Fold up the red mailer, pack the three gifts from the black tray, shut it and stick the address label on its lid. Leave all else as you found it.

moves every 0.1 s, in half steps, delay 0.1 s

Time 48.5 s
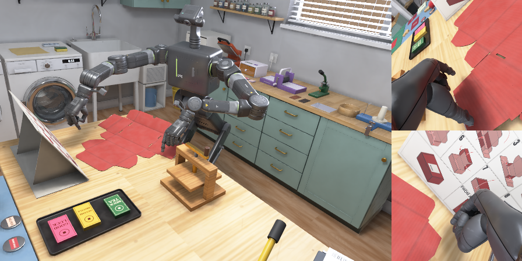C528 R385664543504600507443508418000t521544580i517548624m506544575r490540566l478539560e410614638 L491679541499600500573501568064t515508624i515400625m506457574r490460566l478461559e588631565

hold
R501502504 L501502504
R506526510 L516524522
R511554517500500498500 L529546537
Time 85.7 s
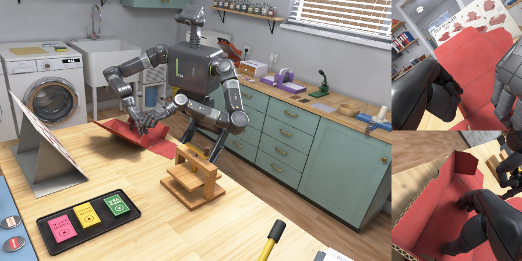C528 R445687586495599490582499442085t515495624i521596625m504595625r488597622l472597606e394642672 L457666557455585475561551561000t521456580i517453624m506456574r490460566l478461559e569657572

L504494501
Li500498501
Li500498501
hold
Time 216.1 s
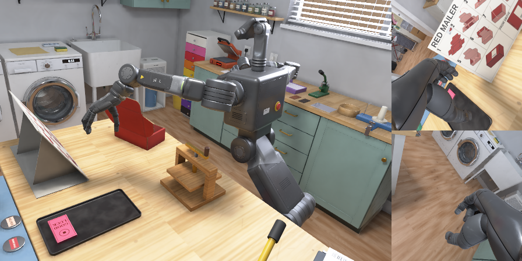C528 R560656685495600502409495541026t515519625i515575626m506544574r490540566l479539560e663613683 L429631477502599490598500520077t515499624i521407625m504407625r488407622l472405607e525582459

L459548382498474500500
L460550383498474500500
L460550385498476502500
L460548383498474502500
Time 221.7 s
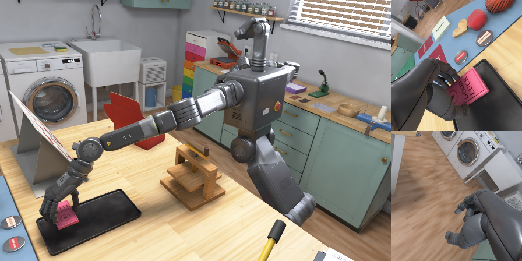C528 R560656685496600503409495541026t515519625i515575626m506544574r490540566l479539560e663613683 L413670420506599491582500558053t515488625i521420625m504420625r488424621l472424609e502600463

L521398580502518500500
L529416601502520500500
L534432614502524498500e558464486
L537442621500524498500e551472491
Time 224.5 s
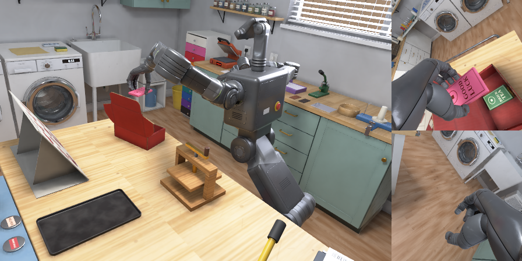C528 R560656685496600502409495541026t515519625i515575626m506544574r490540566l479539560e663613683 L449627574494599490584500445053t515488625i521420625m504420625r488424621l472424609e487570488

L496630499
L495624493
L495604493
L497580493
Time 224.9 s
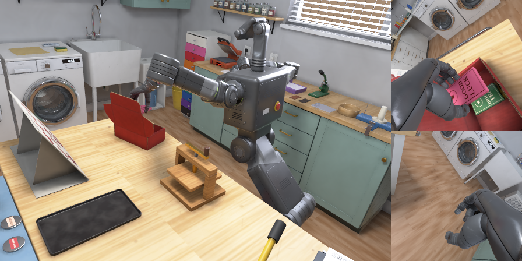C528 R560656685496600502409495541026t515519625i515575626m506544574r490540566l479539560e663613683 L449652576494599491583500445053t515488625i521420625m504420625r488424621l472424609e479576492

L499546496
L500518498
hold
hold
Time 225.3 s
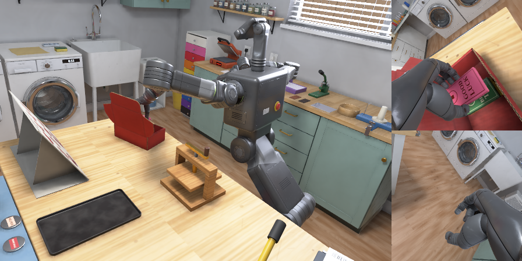C528 R560656685496600502409495541026t515519625i515575626m506544574r490540566l479539560e663613683 L448664575494599491584500445053t515488625i521420625m504420625r488424621l472424609e476581494

hold
hold
hold
L500500498
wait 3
L502522500
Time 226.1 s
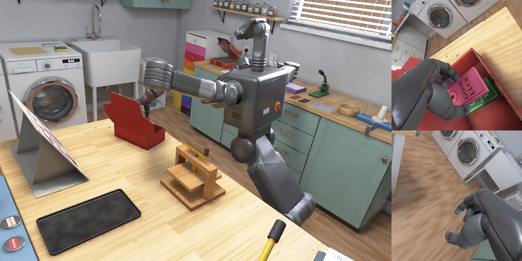C528 R560656685496600502409495541026t515519625i515575626m506544574r490540566l479539560e663613683 L448664575494599491584500445053t515488625i521420625m504420625r488424621l472424609e476582493

L502546500
L500562498
L498560498t500482497i499510499m501506499r500501500
L500550500
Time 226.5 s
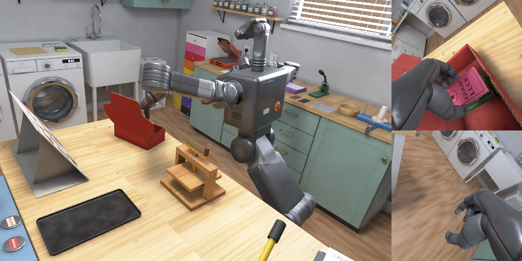C528 R560656685496600502409495541026t515519625i515575626m506544574r490540566l479539560e663613683 L448671575494599491583500445053t515488625i521420625m504420625r488424621l472424609e473585496

L500536500
L502518500
hold
hold
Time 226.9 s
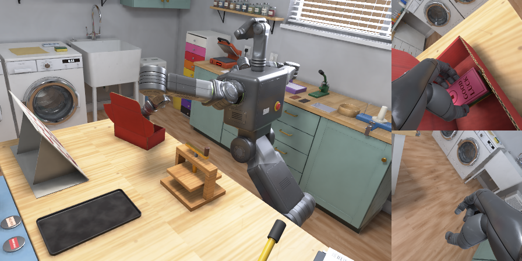C528 R560656685496600502409495541026t515519625i515575626m506544574r490540566l479539560e663613683 L448679575494599491583501445053t515488624i521420625m504420625r488424621l472424609e471588498

hold
Lt500487498i500508499m500505499
Lt500496500i500503500m500502500
Lt500501500i500499500m500499500r500499500l500499500
Lt500501500i500498500r500498500l500498500
Lt500501500i500498500m500498500r500497500l500497500
Lt500502500i500498500m500498500r500496500l500497500
Lt500505500i500495500m500494500r500491501l500493500
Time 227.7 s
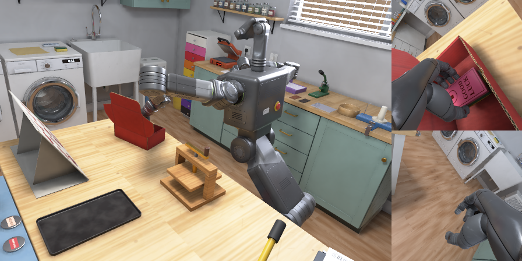C528 R560656685496600502409495541026t515519625i515575626m506544574r490540566l479539560e663613683 L448679575493599491584501445057t515490624i521417625m504418626r487423621l472422609e471588498

Lt500510500i500490500m500490500r500487500l500484498
Li500492500r500486500
Lt500505500r500492500
hold
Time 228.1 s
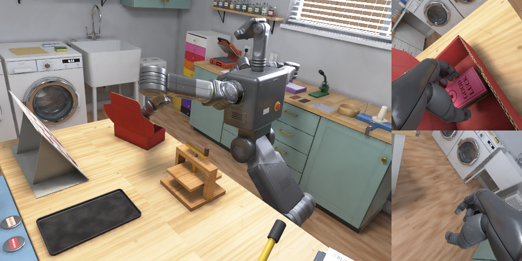C528 R560656685496600502409495541026t515519625i515575626m506544574r490540566l479539560e663613683 L448679574494599491584500445075t515498624i521408626m504408626r487410621l472407608e471588498

hold
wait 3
L500494500
L500488500
L500476500
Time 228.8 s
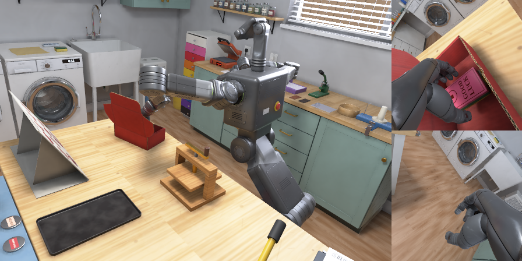C528 R560656685496600502409495541026t515519625i515575626m506544574r490540566l479539560e663613683 L448679575494599491584501445077t515500624i521407625m504407626r487406621l472406607e471588498

L500464500
L500446500
L502430502e521466480
L512412511500506500500e526454485
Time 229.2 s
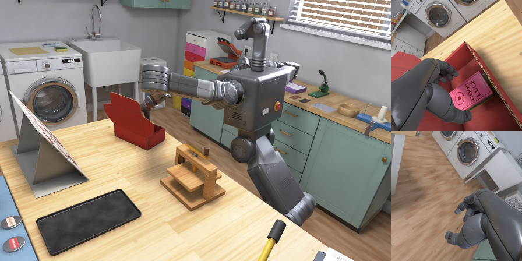C528 R560656685496600502409495541026t515519625i515575626m506544574r490540566l479539560e663613683 L448671575494599492584501445077t515500624i521407625m504407626r487406621l472406607e473586496

L523396524500512500500
L543396538502520502500
L554402551502524502500
L563410559502528502500
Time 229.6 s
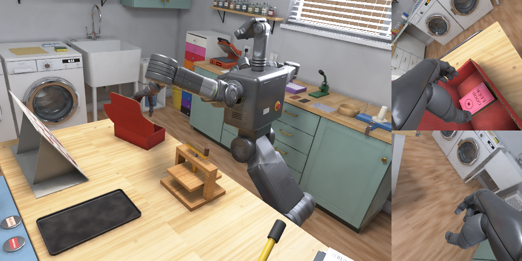C528 R560656685496600502409495541026t515519625i515575626m506544574r490540566l479539560e663613683 L454652580492599493578502437077t515500624i521407625m504407626r487406621l472406607e478576494

L562412561502528502500
L559418558503528503500
L554426551504524501500
L544440541504520501500
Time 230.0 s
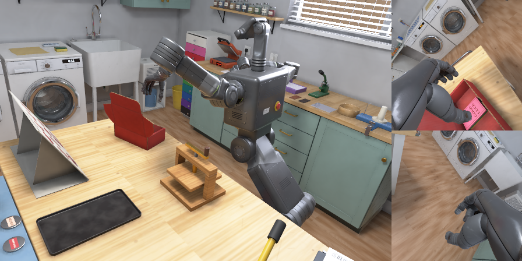C528 R560656685496600502409495541026t515519625i515575626m506544574r490540566l479539560e663613683 L465635592489599496565504424077t515500624i521407625m504407626r487406621l472406607e482564499

L532454532502516500500
L516476518
L505490507
hold
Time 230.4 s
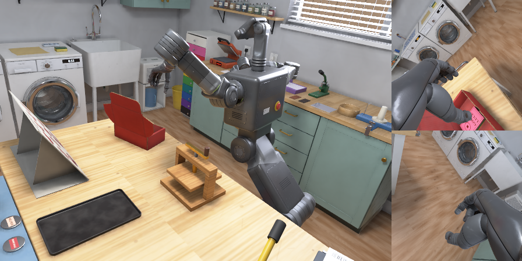C528 R560656685495600502409495541026t515519625i515575626m506544574r490540566l479539560e663613683 L471628598488599498558505419077t515500624i521407625m504407626r487406621l472406607e485558503

hold
hold
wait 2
B501499503
B503496509
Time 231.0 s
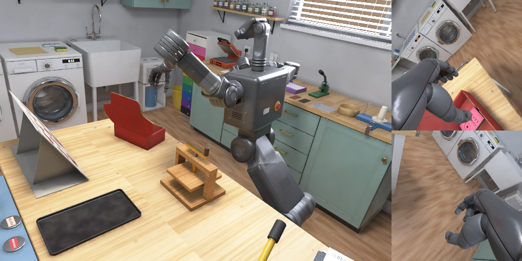C528 R560656685495600502409495541026t515519625i515575626m506544574r490540566l479539560e663613683 L471628598488599498558505419077t515500624i521407625m504407626r487406621l472406607e485558503

B505492515
B506489521
B508487528
B510485534
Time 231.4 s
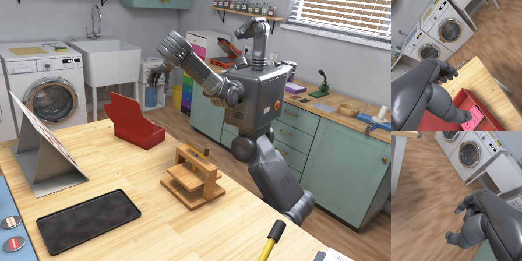C528 R556656687495600502407495537026t515519625i515575626m506544574r490540566l479539560e659613690 L470628596488599498561505421077t515500624i521407625m504407626r487406621l472406607e489558502

B513482540
B515478545
B516476551
B518474556
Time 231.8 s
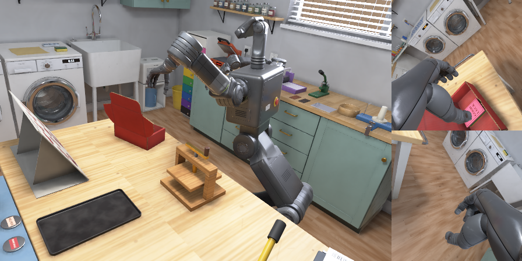C528 R544656692495600502404495526026t515519625i515575626m506544574r490540566l479539560e646613706 L469628591489599496570506429077t515500624i521407625m504407626r487406621l472406607e498558500

B520472561
B521470565
B522468569
B524466573
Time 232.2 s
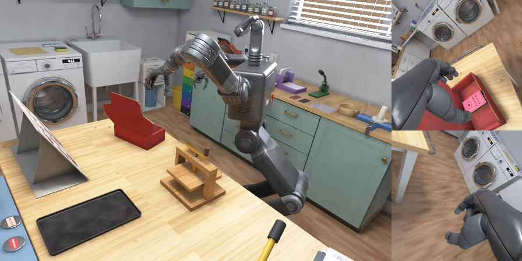C528 R524656697495600501401495509026t515519625i515575626m506544574r490540566l479539560e622613728 L469628585489599494581505442077t515500624i521407625m504407626r487406621l472406607e514558500

B525465577
B526464579
B527463582
L498500500 B528462583
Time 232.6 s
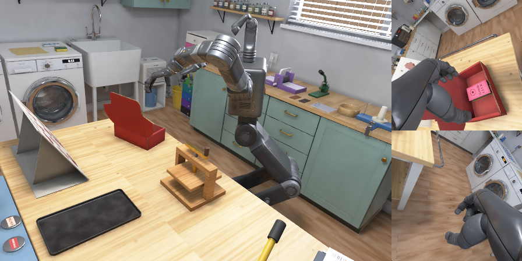C528 R499656697495600500401495486026t515519625i515575626m506544574r490540566l479539560e587613750 L470628576491599492592506462077t515500624i521407625m504407626r487406621l472406607e533558503

B529461586
B528461586
B528461587
B529461587
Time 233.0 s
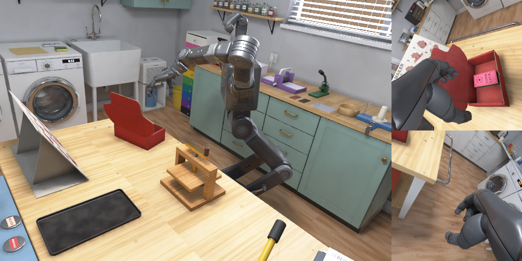C528 R471656692495600498408495462026t515519625i515575626m506544574r490540566l479539560e543613765 L474628567493599490599505486077t515500624i521407625m504407626r487406621l472406607e552558512

B529461586
B528461585
B528461585
B527462582
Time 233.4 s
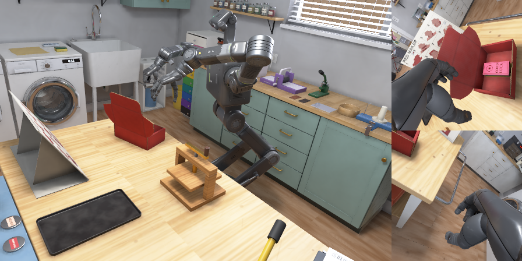C528 R445656678496600497420495440026t515519625i515575626m506544574r490540566l479539560e496613768 L480628558496599489599505512077t515500624i521407625m504407626r487406621l472406607e570558525

B526464580
B526465577
B525466575
B523468571
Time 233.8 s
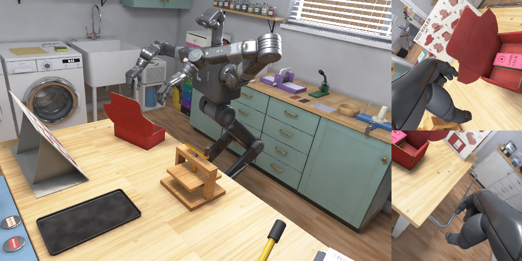C528 R425656661497600496437495422026t515519625i515575626m506544574r490540566l479539560e453613759 L487628552499599488593506535077t515500624i521407625m504407626r487406621l472406607e582558542

B521469567
B520471563
B519473558
B517475554
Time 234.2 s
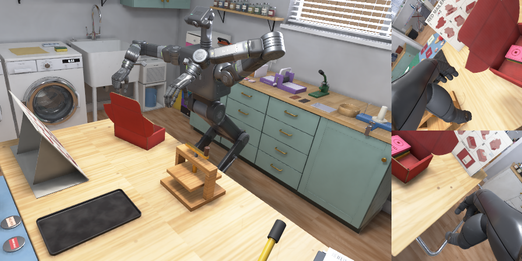C528 R411657642498600496454495411026t515519625i515575626m506544574r490540566l479539560e419613745 L494628548501599488584505553077t515500624i521407625m504407626r487406621l472406607e589558557

B515477548
B513481542
B512483536
B510485531
